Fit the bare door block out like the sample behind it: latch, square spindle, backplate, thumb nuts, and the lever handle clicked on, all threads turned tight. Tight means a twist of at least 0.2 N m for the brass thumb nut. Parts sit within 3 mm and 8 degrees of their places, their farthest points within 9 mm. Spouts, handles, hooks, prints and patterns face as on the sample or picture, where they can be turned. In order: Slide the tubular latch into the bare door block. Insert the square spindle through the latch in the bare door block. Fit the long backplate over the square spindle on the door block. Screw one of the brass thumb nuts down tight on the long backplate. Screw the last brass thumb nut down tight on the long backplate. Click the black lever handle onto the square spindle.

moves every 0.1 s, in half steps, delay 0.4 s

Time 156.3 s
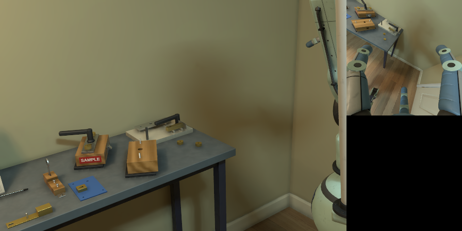C521 R615559556443556561577509563142t500418647i571541647m429541647e581505470

hold
B503502500
B512507500
B524513500
B535519500
B544525500
B550529500
B554531500
B555531500
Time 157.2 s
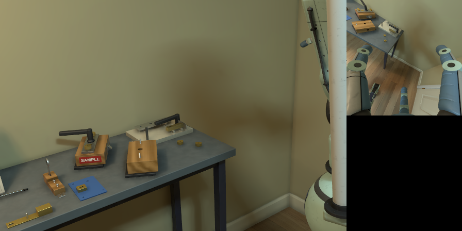C521 R608559558443556561577510563142t500418647i571541647m429541647e575505471

B553530500
B549527500
B541523500
B532518500
B521512501
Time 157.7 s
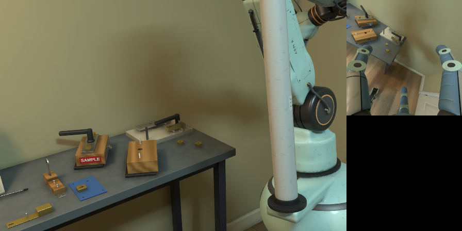C521 R576559567443556561577509563142t500418647i571541647m429541647e546505480

B509505500
hold
hold
hold
hold
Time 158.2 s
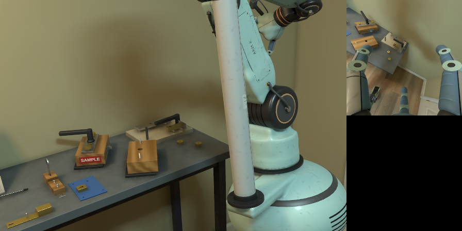C521 R555559573444556560577509563142t500418647i571541647m429541647e523505486

hold
hold
hold
R507496484t500509500i492495500m508495500
R517492464t500512500i490494500m510494500
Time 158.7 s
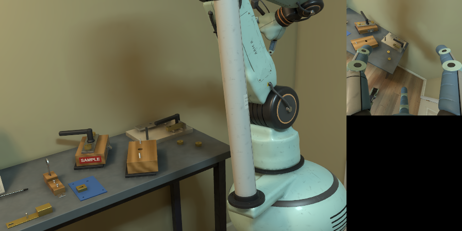C521 R557559572443556561577509563142t500418647i571541647m429541647e523505486

R526490439t500511500i490495500m510495500
R532490425t500508499i491495499m509495499
R538490427t500506500i491495500m509495500
R546492438t500505500i491494500m509494500
R560494455497498501500t500506500i490494500m510494500
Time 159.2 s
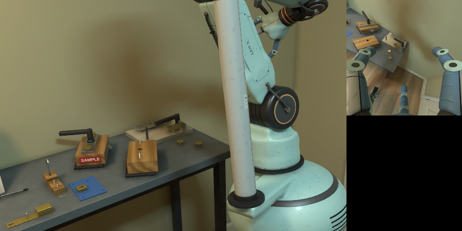C521 R559558567444556561577509563128t500428647i562536647m438536647e520505488

R573496476496498500500t500507500i490494500m510494500
R578502503493498501500t500508500i490495500m510495500
R578510527491498500500t500508500i496498500m504498500
R564522558487496500500t500508500i496498500m504498500
R543532584485496500500t500508500
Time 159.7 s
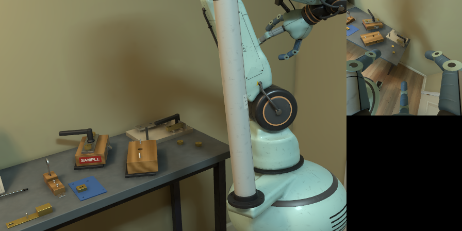C521 R572555551444556561577509563100t500438647i549528647m451528647e521504503

R514540594480496500500t500501500i492495499m508495499
R488544598478496499500t500518497i474485492m527485492
R468546595476496500500t500506499i493496499m507496499
R454546591476494500500t500501500i507504501m493504501
R446546585474494499500
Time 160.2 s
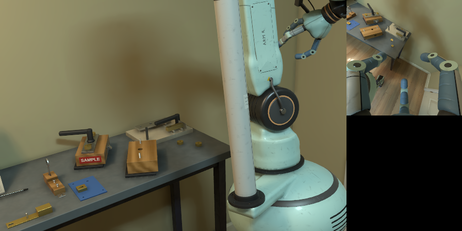C521 R588561564441562551574517565081t500450647i541524647m459524647e544498506

R439546580471494500500
R434544578471494502500
R428542575471494502500i502501500m498501500
R422540570471494502500
R415540565471494502500
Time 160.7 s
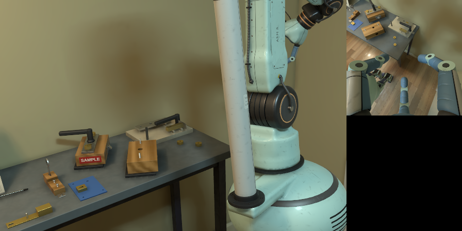C521 R578574588438572530570533563073t500454646i538522646m462522646e556497513

R411538560471494502500
R411536556473494501500
R409534551473494501500
R407536550475494502500
R408540548477494503500
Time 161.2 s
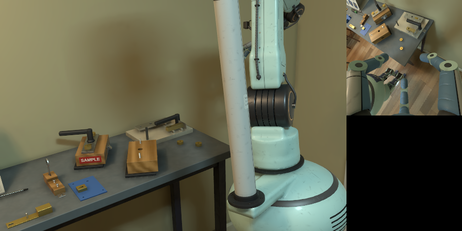C521 R557585606436577504565552555077t500453646i540523646m460523646e562501530

R409544546477494503500
R411548545477496503500
R415556547479496502500
R423566548483496503500
R434572549486498502500
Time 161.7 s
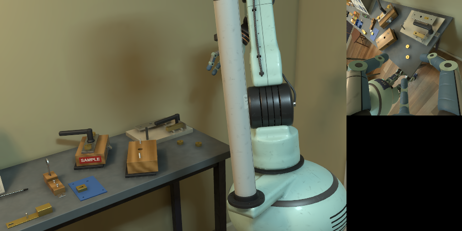C521 R532596619436575481562564545077t500453646i540523646m460523646e559511551

R442578546490500502500
R450578543495500502500
R463564534497500501500
R474546523
R486522511
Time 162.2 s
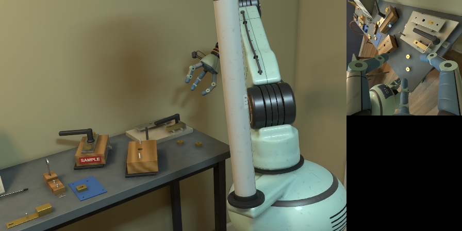C521 R511613631437569465559572536077t500453646i540523646m460523646e552530572

R497506503
hold
hold
hold
hold
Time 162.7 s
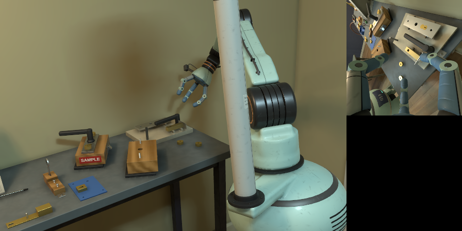C521 R504625637437568463559573534077t500453646i540523646m460523646e548545582

R500510500t500505500i496498500m504497500
R497524501
R497544503t500505500i496497500m504497500
R497558503499502502500t500505500i496497500m504498500
R495562502i496498500m504498500
R495560502t500505499i493496499m507496499
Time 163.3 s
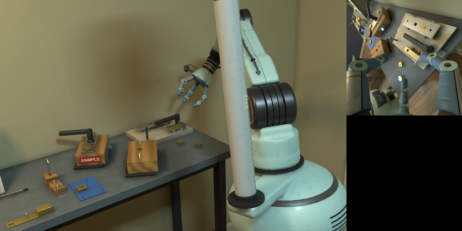C521 R504627637437568464559573534074t500456647i539523646m461522646e548545582

R496546500t500517495i478488493m522488493
R497530501t500507498i492496498m508496498
R500514500t500496501i505503501m495503501
R500504500t500490503
hold
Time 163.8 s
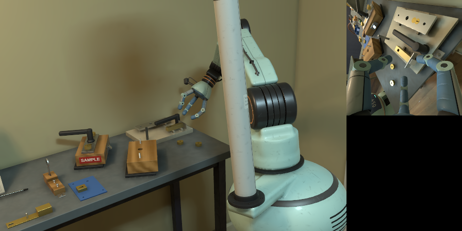C521 R502642638436567464559574533057t500463646i532518646m468518646e547554586

R500500500i503502501
R500502500t500504501i497498501m503498501
R500508500t500505500
R500516500t500505500
R500522500t500506500i495497500m505497500
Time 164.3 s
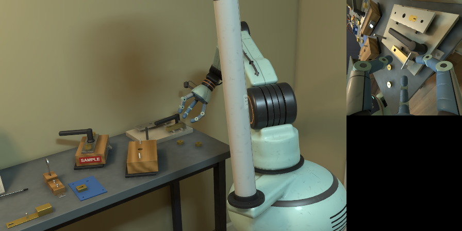C521 R502645638436568464559574533059t500463646i532519646m468519646e547556587

R498524499t500505500i495497500m505497500
R495522498t500505500i495497500m505497500
R491520496t500505500i495497500m505497500
R490516493t500505500i495497500m505497500
R490512493t500505500i495497500m505497500
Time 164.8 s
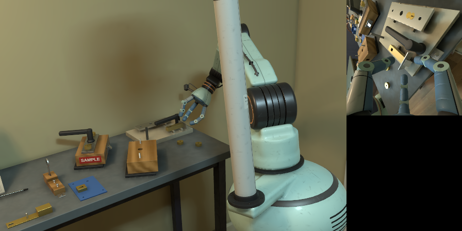C521 R502648638436567464559574533047t500469647i528516647m472516647e547558588

R491510496t500505500i495497500m505497500
R491510496t500505500i495497500m505497500
Rt500505500i495497500m505497500
R498504499t500500499i495497500m505497500
R498504499t500500499i495497499m505497499
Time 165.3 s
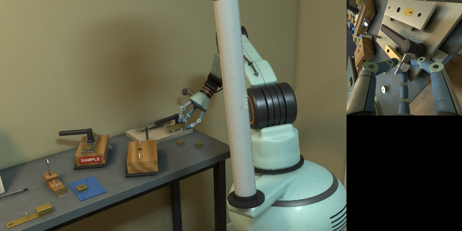C521 R500653637436567464559574533031t500477647i520512647m480512647e546560588

Ri495497499m501499499
Rt500506499i496498498m505498498
Rt500511496i490495495m511495494
Rt500516494i485492491m517491491
Rt500515493i484491490m518490490
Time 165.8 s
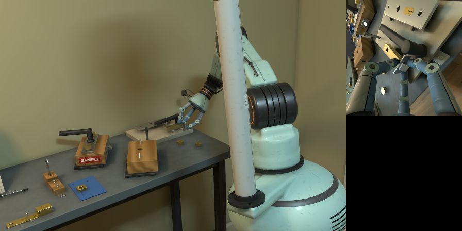C521 R499654636436567464559574533023t500477647i515508647m484509647e545561588

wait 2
R500488500
R500472496
R500456480502502496500
R499450460502506495500
R498460427502510492500
R498478398502512492500
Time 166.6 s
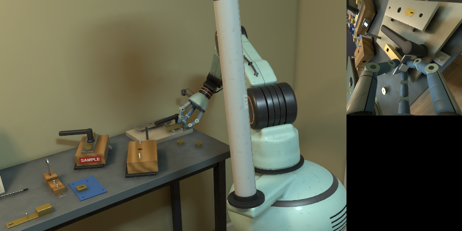C521 R499653636436567464559574533019t500480646i514508646m485509647e545560588

R499492383502512492500
R500496379502512492500
R499498381502512492500
R498500380502512492500
R498500378502512492500
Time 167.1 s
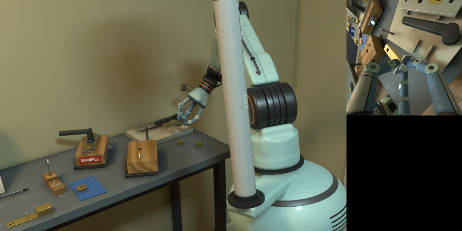C521 R499643618437572471566569530019t500480646i514508646m485509647e544539577

R498502385502512492500
R497514406501510494500
R494526436502508496500
R491532467
R490530489
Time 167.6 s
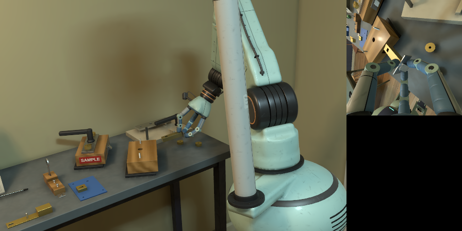C521 R499643586439577481574563523019t500480646i514508646m485509647e541519559

R494520499
hold
hold
hold
R497498501
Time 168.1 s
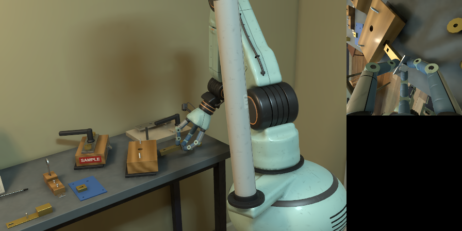C521 R497650574441579485577561520019t500480646i514508646m485509647e538518556

R493498501501502498500
R490498502502502496500
R490498502
R493498501
R495498502
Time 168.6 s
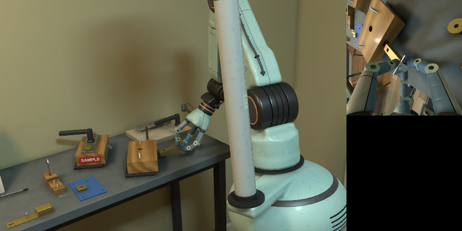C521 R496650575441579485577561520019t500480646i514508646m485509647e537518557

R497496503
R498494504
R500496504501502503500
R498500499500504504500
R496504494498508508500t500513495i484492491m516489491
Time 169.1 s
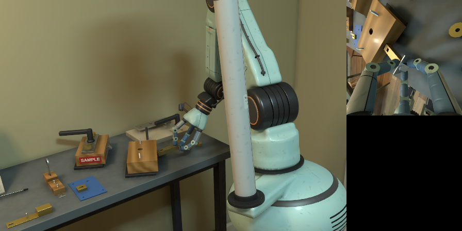C521 R494650575442580486578560520019t500480646i514508646m485509647e536518555

R497506492498508508500
R497508492498508510500
R497508492498510510500
R497508492498510508500
R497508492498508508500
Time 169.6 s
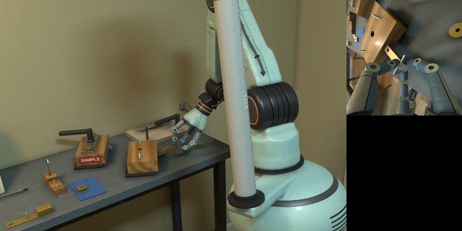C521 R494650575438578488576563516019t500480646i514508646m485509647e536518556

R495508491498508510500
R494506493499510511500
R494506493500508509500
R495506491498508508500
R496504494499506506500
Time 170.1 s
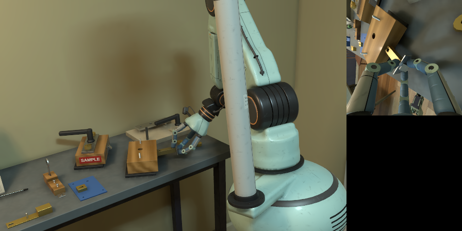C521 R492652573432573492572569509019t500481647i514508646m485509647e536521560

R499502497
hold
hold
R489500499i483492491m517488490
R481500498
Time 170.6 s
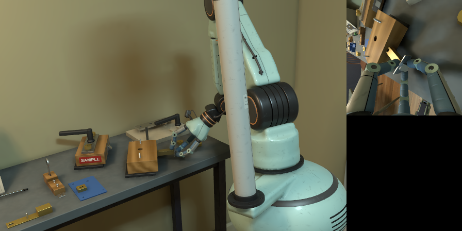C521 R491653571427568497568573505019t500481647i513508646m485509647e535524563

R475500497499502502500
R472500498
R472500498
R475500497
R477500498
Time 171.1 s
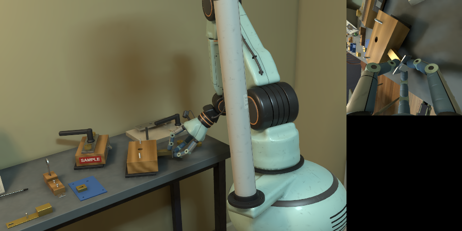C521 R488654571427568497568574504019t500481647i513508646m485509647e534525563

R478500499
R487500499
hold
hold
hold
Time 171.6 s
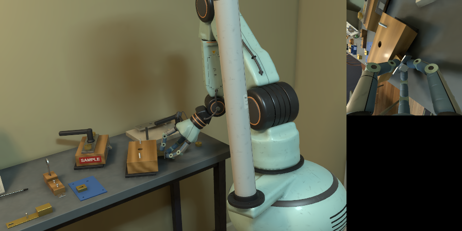C521 R481654570426567497567574504019t500481647i513508646m485509647e529525561

R500500500
Rt500506497i492496496m509494495
Rt500499500i499500500m501500500
Rt500498500i502501500m498501500
Rt500496500i504502500m497502500
Rt500492500i509505499m493504499
Rt500495500i509505500m493504499
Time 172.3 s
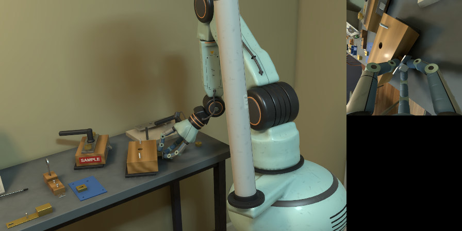C521 R480654570426567497567574504019t500480647i513508646m484508647e528525561

Ri506503500m496503500
hold
hold
hold
R500494500
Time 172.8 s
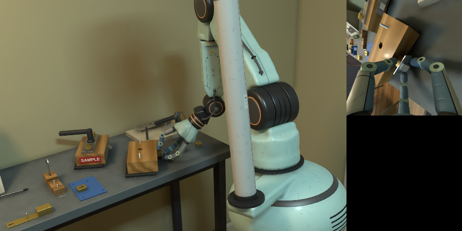C521 R480654570426567497567574504036t500474647i522513646m477512646e528525561

R502484501499500502500
R497480501500498504500
R489484499500498504500
R478490499
R472496498
R475498497
R483500499
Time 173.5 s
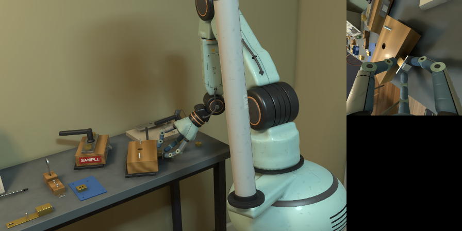C521 R480651570425566496566575504037t500473647i523513646m477513647e529524560

R491500500
hold
hold
R502488501
R508470502m500498500
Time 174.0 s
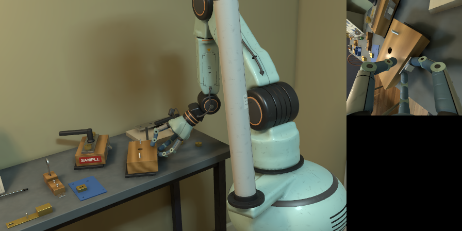C521 R475650570425565496565576504037t500473647i523514646m477514647e526523557

R515448500502498495500m500498499
R515434505507494485500
R498442523512488475500m499500500
R481458546515482463500m500501500
R470476570516480459500
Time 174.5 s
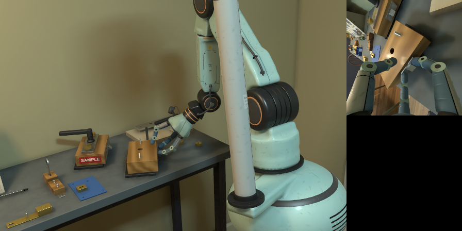C521 R475647570424565496565576504038t500473647i523513646m477514647e528520555

R464488583516480459500
R462494588515478458500
R461498590515476458500
R464502589513476457500
R465504585510476458500
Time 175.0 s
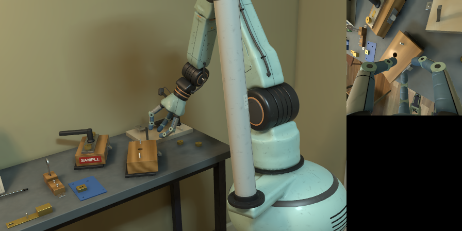C521 R474634579444583496580556521037t500473647i523513646m477513646e532509540

R470508574509480462500
R475512559506482468500
R485514537505486476500
R492516518503490484500
R497510507
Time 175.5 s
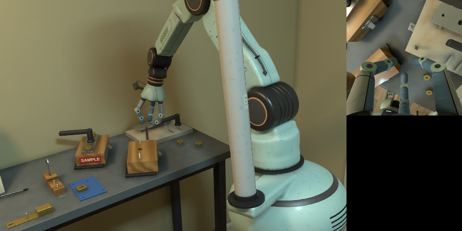C521 R464634602480598498587519545037t500473647i523513646m477514646e519520549

hold
hold
hold
R501510498t500506500i495498500m504497500
R499524497t500512500i490495500m510494500
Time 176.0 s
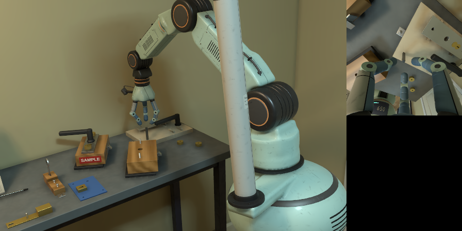C521 R461638611500600500584501555037t500473647i523513646m477514646e510531555

R499536497t500512500i490494500
R499542497i490494500m510494500
R501536498t500505500i496497500m504497500
R501526498t500501500
R500514500t500505499i496498498m504498498
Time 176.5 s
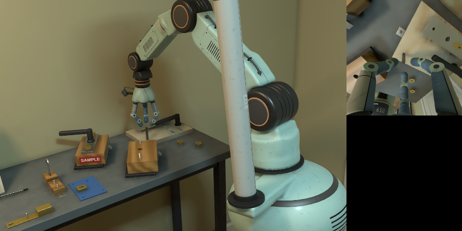C521 R461640611499600500584501555029t500479647i520512647m480512647e510532555

Rt500501500i499500500m501500500
Rt500503498i496498498m504498498
Rt500505497i492495496m508495496
Rt500508496i489494494m511494494
hold
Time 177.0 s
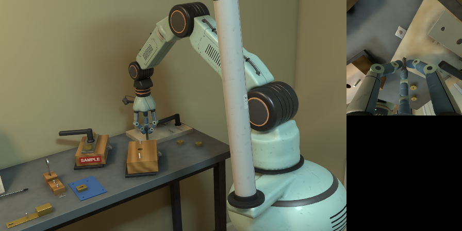C521 R461648611499600500584501554010t500488647i511506646m489506646e508535557

hold
R500484500t500506497
R500466500500496500500
R499448497501486498500
R500438491502474496500
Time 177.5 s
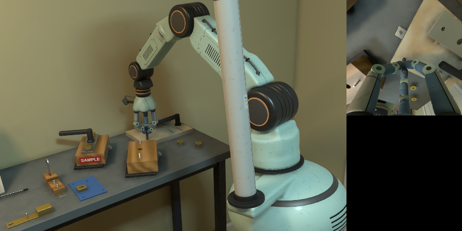C521 R461648611499600500584501555005t500490645i510505646m490505646e508535557

R497434479504462495500
R496438465504454495500
R495450449503450493500
R493466433502450492500
R491482419502452492500
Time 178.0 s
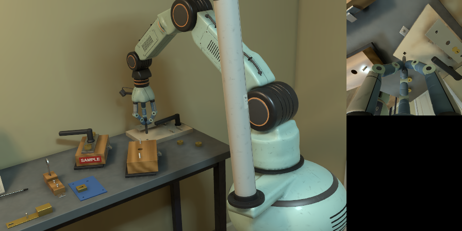C521 R461636609501600501575499566005t500490645i510505646m490505646e510530554

R491494410502452492500
R489500405502450492500
R489500403502452492500
R490500412501458494500
R492500426499464493500
